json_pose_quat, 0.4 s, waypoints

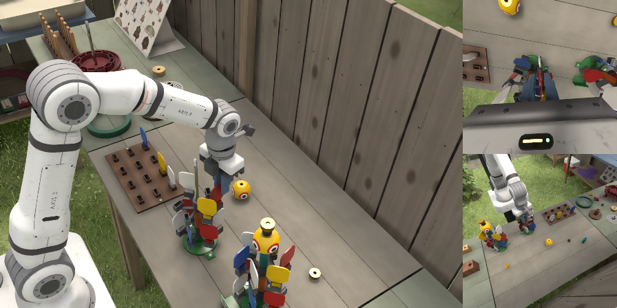R 519 27 1069, 0 0 -100, 23 -97 0, 15. Base. Camera 98 -665 1939, 40 61 -68, 84 -54 1
{"arm": {"position": [0.519, 0.027, 1.069], "rotation": [0.002, 0.993, 0.114, -0.002], "gripper": 0.015}, "base": [0.000, 0.000, 0.000]}

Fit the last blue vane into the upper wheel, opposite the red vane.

{"arm": {"position": [0.519, 0.027, 1.083]}}
